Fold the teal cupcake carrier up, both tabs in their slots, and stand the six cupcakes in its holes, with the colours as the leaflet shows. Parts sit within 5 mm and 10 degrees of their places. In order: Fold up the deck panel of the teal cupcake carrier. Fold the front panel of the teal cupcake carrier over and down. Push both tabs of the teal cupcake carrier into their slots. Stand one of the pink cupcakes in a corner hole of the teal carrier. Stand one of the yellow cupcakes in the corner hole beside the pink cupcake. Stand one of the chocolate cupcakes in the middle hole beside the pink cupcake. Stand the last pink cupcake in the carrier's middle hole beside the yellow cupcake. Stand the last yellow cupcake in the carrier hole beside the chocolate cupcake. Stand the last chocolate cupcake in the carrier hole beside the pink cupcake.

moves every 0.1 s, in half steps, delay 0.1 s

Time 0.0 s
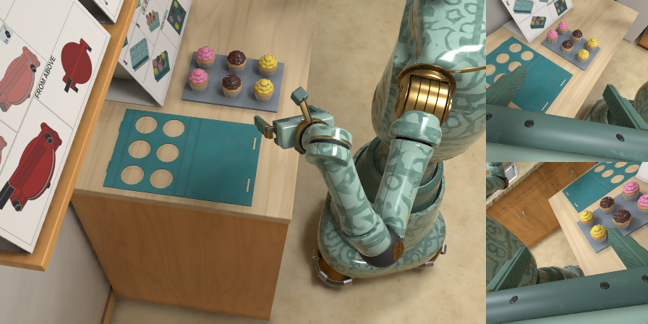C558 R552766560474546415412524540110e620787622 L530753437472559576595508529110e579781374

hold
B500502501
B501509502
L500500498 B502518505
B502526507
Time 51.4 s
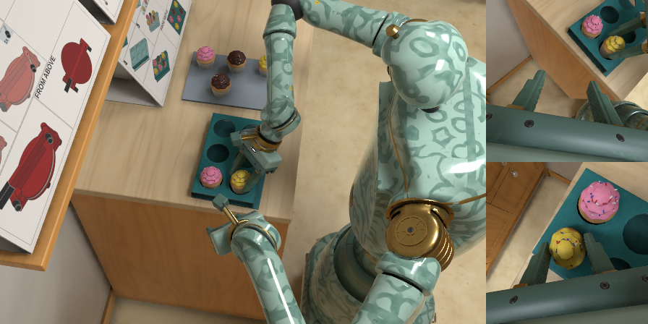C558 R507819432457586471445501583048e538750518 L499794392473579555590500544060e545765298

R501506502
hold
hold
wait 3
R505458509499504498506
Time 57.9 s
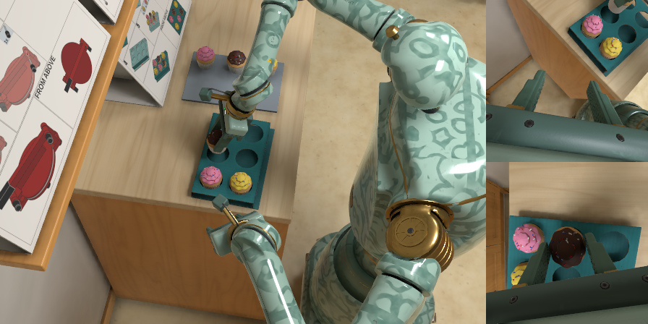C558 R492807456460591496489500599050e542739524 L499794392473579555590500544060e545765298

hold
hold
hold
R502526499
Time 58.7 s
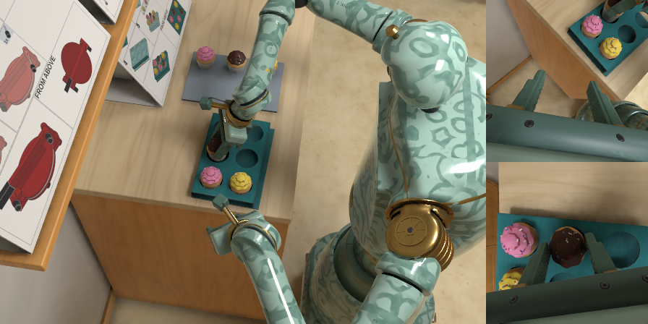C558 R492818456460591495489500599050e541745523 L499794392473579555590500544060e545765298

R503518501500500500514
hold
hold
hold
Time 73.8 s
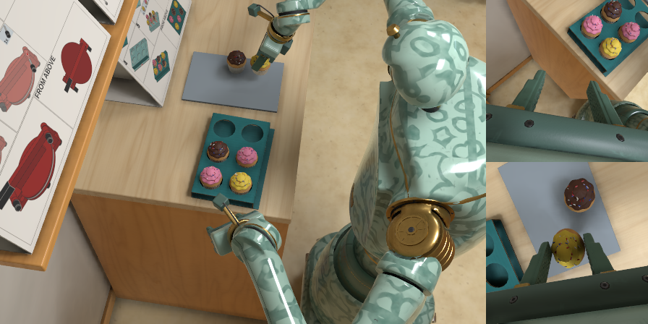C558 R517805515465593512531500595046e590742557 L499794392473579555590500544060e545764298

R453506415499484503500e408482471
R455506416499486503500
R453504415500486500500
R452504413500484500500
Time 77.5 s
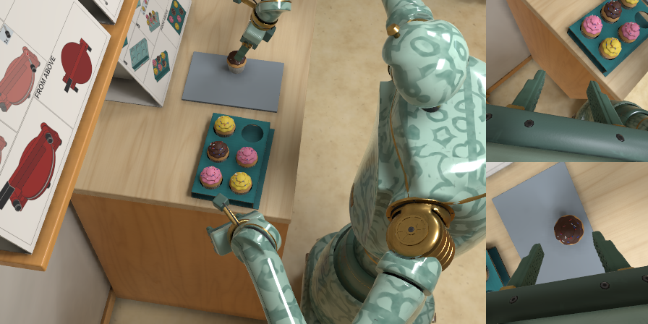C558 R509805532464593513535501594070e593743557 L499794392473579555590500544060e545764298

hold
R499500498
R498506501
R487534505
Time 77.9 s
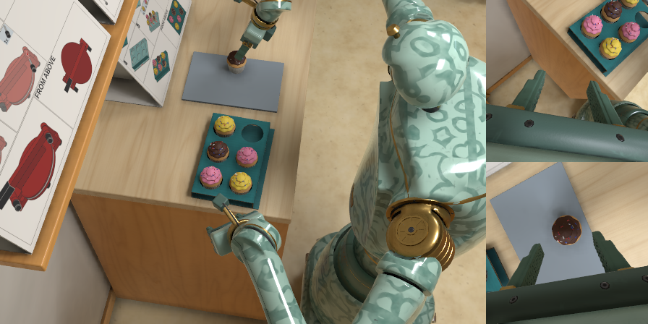C558 R509805532465593514536500593070e593743557 L499794392473579555590500544060e545764298

R476564511
R478562510
R486544508501500502497
R491524504
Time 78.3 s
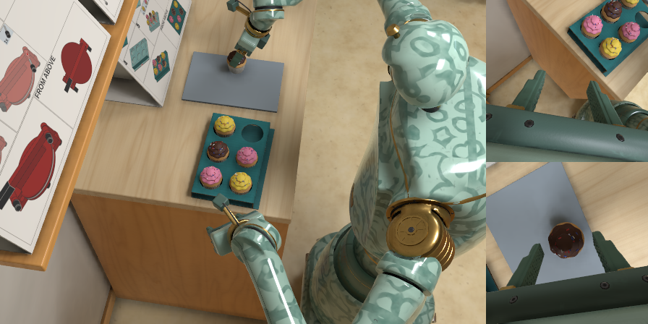C558 R505815534465593514536500593070e588745556 L499794392473579555590500544060e545764298

R496514501500500500497
R498508501
R500502500500500500497
hold
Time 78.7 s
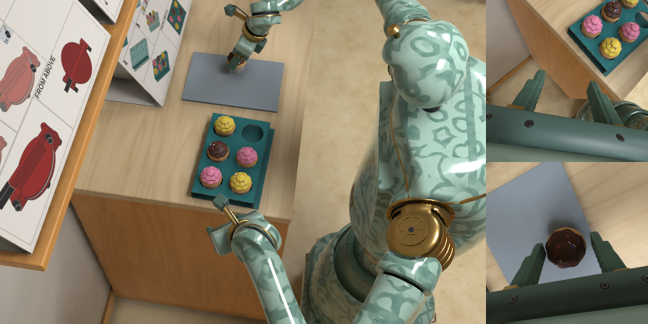C558 R504819535465593514536500593064e587747556 L499794392473579555590500544060e545764298

R500498500500500500497
hold
R500500500500500500497
hold
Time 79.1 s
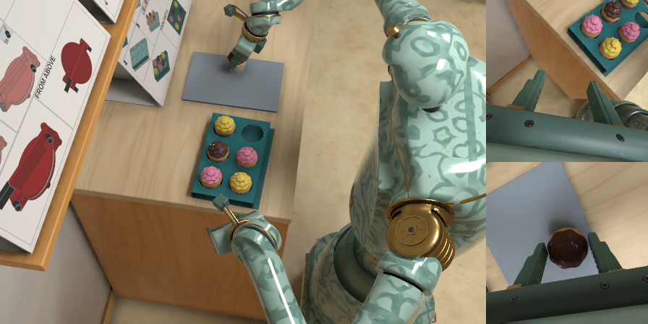C558 R504819535465593514536500593058e586747556 L499794392473579555590500544060e545764298

R502498499
hold
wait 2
R500498500501500502497
R500500500501500502496
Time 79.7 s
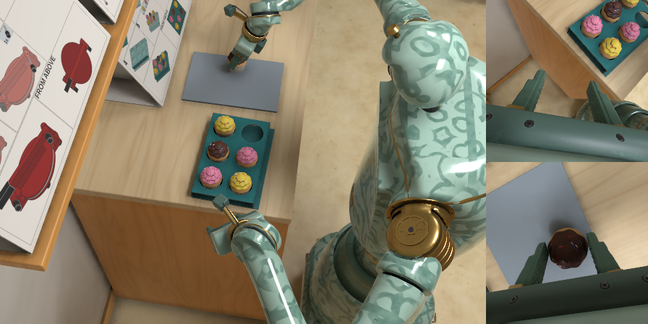C558 R504819535465593514536500593056e586747556 L499794392473579555590500544060e545764298

R502500499500500500509
R502500499499500498497
hold
hold
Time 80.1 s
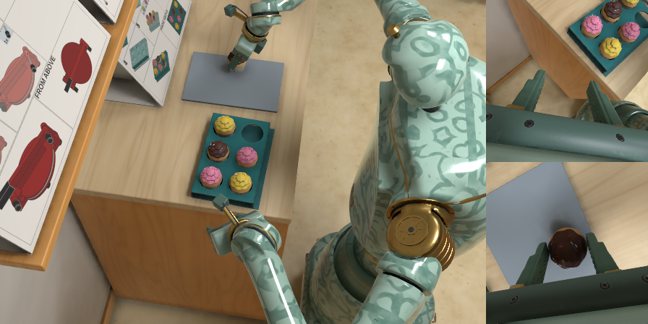C558 R504819534465593514536500593053e587747556 L499794392473579555590500544060e545764298

hold
hold
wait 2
R502460493501496502500
R502424482499492503500
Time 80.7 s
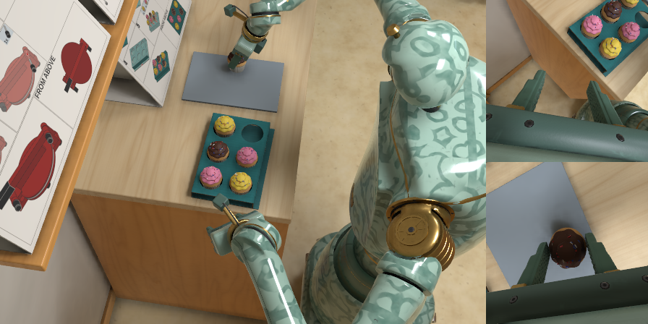C558 R504816534464592514535500594051e587746556 L499794392473579555590500544060e545764298

R507422457498490501500e504472500
R511444434499488498500
R513472416502486499500
R514494407500486500500
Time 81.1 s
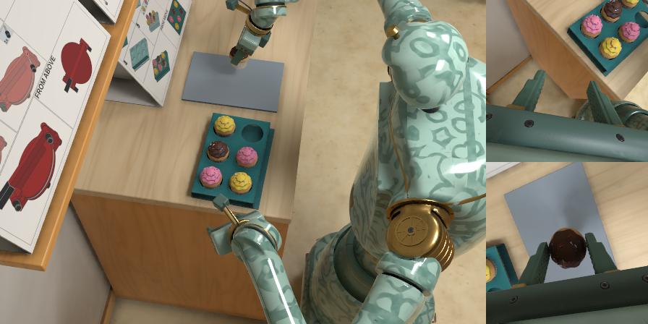C558 R506804521463592511527500596051e586741556 L499794392473579555590500544060e545765298

R515504404500486500500
R516506402499486498500
R516504402499486498500
R517504404500486500500e440488472
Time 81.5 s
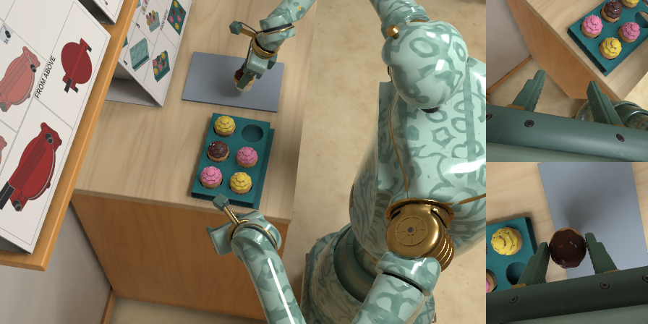C558 R509805503463592507519500598051e579741553 L499794392473579555590500544060e545765298

R517504404498486501500e438488468
R519504403498484501500e437490464
R517506406500484500500
R515504411500486500500
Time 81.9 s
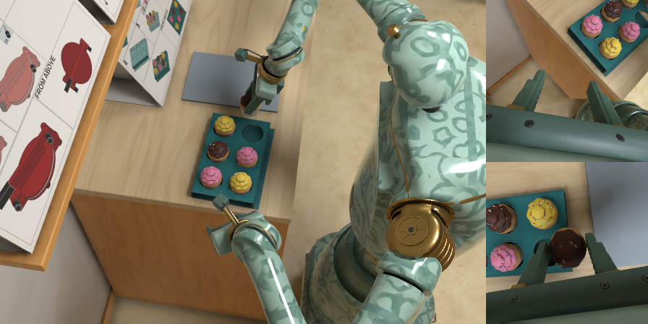C558 R513807480462592503506499600051e561738543 L499794392473579555590500544060e545764298

R510502443
hold
hold
hold
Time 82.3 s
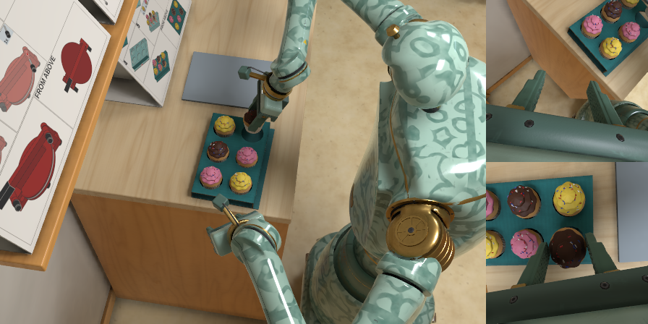C558 R515807473462592502503500600051e556738539 L499794392473579555590500544060e545764298

R497526499
R497550497
R497554499
R500542500
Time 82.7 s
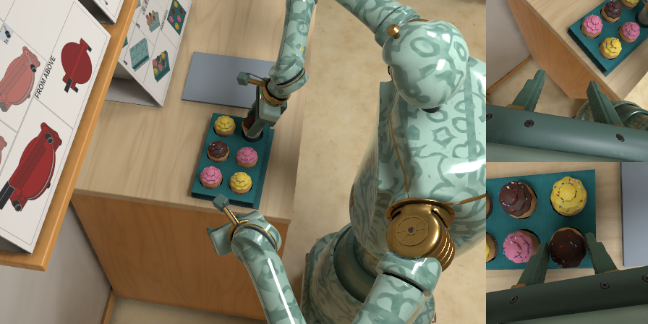C558 R514816472462592501503500600051e554743538 L499794392473579555590500544060e545764298

R503528501
R503516501500500500513
R502508499
hold
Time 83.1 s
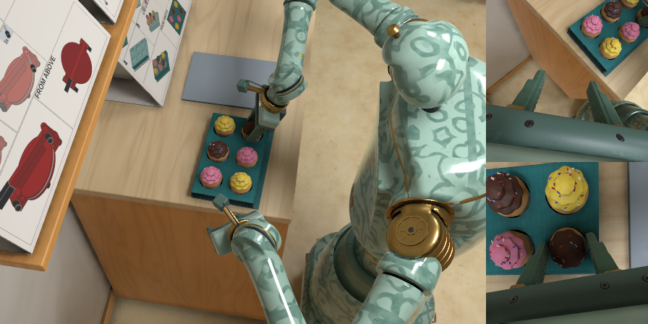C558 R514820473462592501503500600064e554746538 L499794392473579555590500544060e545764298

hold
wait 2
R513468499500500500506e507476508
R524438501e515456511
R522428517
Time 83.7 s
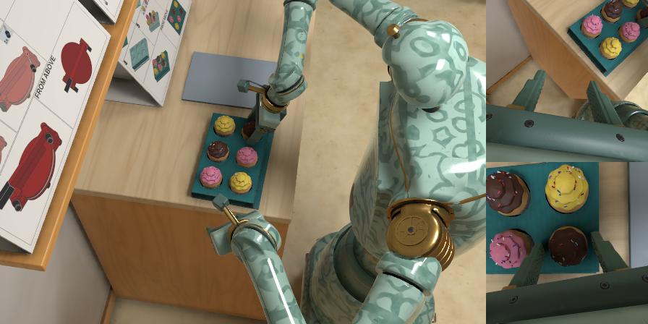C558 R516816472462592501503500600070e555742539 L499794392473579555590500544060e545765298

R514434536
R504442554
R499454558
R497472537500500500500
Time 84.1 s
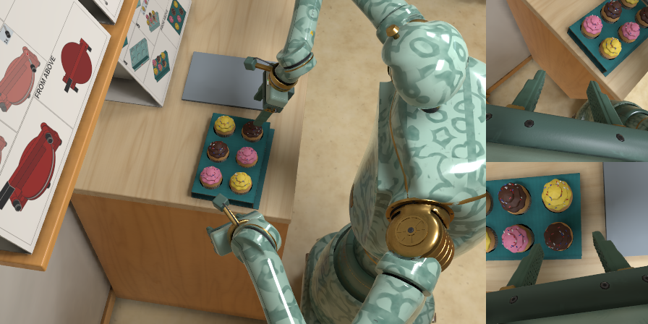C558 R518803481462592501503500600070e567736547 L499794392473579555590500544060e545765298

R499490513
hold
hold
hold
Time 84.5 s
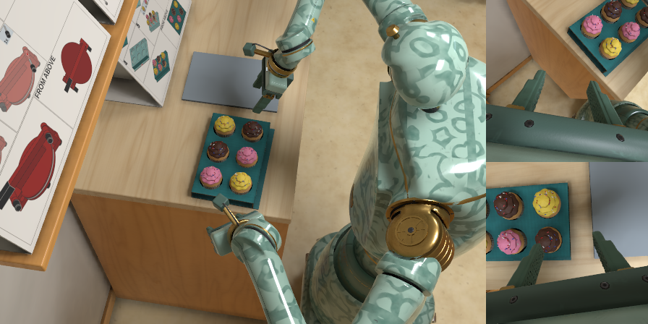C558 R517801484462592501503500600070e569736548 L499794392473579555590500544060e545765298

hold
hold
hold
hold
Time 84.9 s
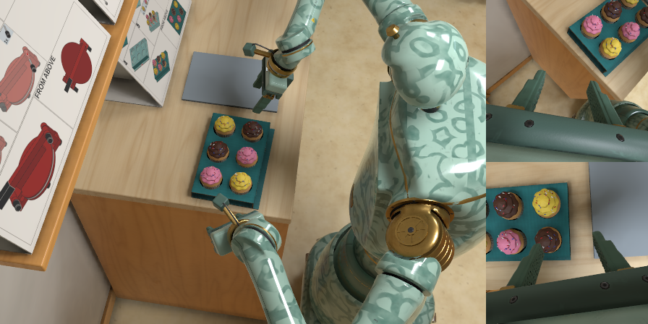C558 R517801484462592501503500600070e569736548 L499794392473579555590500544060e545765298

hold
hold
hold
hold
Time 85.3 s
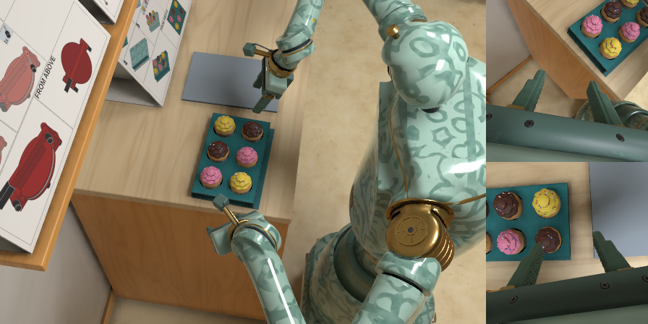C558 R517801484462592501503500600070e569736548 L499794392473579555590500544060e545765298

done
